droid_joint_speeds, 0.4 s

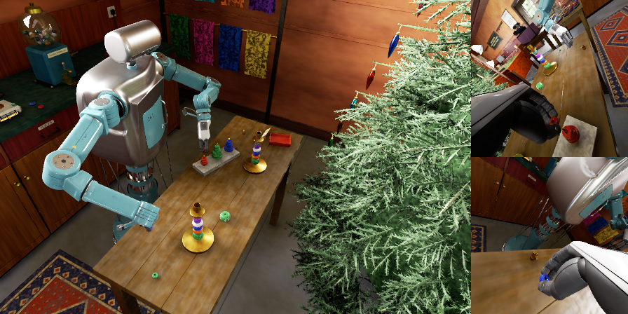R joints 95 88 -116 94 124 -78 -120, 290 -452 63, 0 0 -100, -40 92 0, 11, tips 15 33 124, 24 59 126, 6 60 125. L joints 65 27 -73 122 52 -72 23, 374 -18 130, 1 0 -100, -43 90 0, 12, tips 15 -33 124, 24 -60 125, 6 -60 125. Torso joints 321. Base. Camera 704 -1074 1010, -12 76 -64, 98 21 6

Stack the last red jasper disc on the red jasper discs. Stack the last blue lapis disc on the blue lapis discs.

[0.01, 0.00, 0.01, 0.01, 0.00, 0.00, 0.01, 1.00, 0.000, 0.000, 0.000, 0.000, 0.000, 0.000, 0.000, 0.000, 0.000, 0.06, 0.04, -0.02, -0.02, 0.06, 0.05, -0.02, 1.00, 0.000, 0.000, 0.000, 0.000, 0.000, 0.000, 0.000, 0.000, 0.000, -0.001, 0.000, 0.000, 0.000]
